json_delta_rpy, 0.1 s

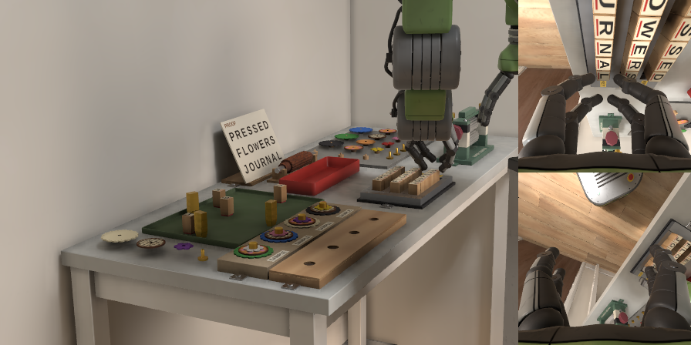R 341 -154 176, 0 0 -100, 34 94 0, 126, tips 18 -74 147, 18 74 147, -18 74 147, -18 -74 147. L 513 -59 59, 23 -25 -94, 73 68 0, 25, tips 18 20 147, 18 -21 146, -18 -10 147, -18 12 147. Base. Camera -1139 847 497, 93 -28 -24, -30 -95 -3

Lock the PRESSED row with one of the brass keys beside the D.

{"left": {"position": {"x": -0.8, "y": 6.3, "z": 8.3}, "rotation": {"roll": 0.1, "pitch": 0.0, "yaw": 1.0}, "grip": 0.23, "thumb": {"thumb_x": 0.0, "thumb_y": -1.1, "thumb_z": 0.1}, "index": {"index_x": 0.0, "index_y": 1.2, "index_z": 0.0}}}
